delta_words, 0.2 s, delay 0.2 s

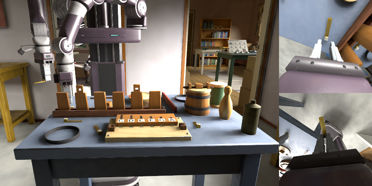R -454 190 931, 0 100 -1, -77 1 63, 11. L -304 255 789, -1 100 0, 30 0 -95, 29. Base. Camera 299, 0 28 96, 100 1 0

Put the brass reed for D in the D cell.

R right 0 tipaway 0 close 11 L right 2 down 28 tipaway 0
